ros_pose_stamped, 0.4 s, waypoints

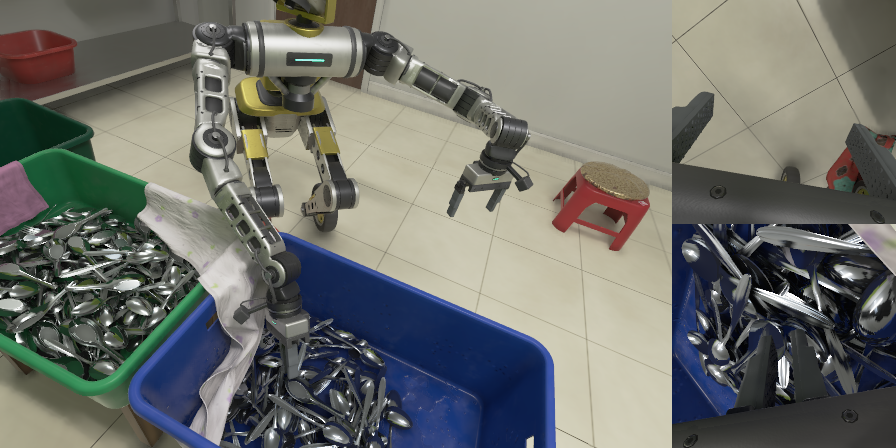R 682 -167 358, 57 -1 -82, -81 -18 -56, 14. L 486 334 551, 0 0 -100, 0 -100 0, 110. Camera 1022 -289 1078, -68 33 -66, 32 94 13
right_pose: {position: {x: 0.6815, y: -0.1667, z: 0.3575}, orientation: {x: -0.733, y: 0.612, z: -0.231, w: 0.186}}
right_gripper: {position: 0.0136}
left_pose: {position: {x: 0.4861, y: 0.3337, z: 0.5508}, orientation: {x: -1.000, y: 0.000, z: 0.000, w: 0.000}}
left_gripper: {position: 0.1100}

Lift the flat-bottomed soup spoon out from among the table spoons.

right_pose: {position: {x: 0.6888, y: -0.1674, z: 0.3492}, orientation: {x: -0.735, y: 0.612, z: -0.230, w: 0.182}}
left_pose: {position: {x: 0.4861, y: 0.3336, z: 0.5507}, orientation: {x: -1.000, y: 0.000, z: 0.000, w: 0.000}}
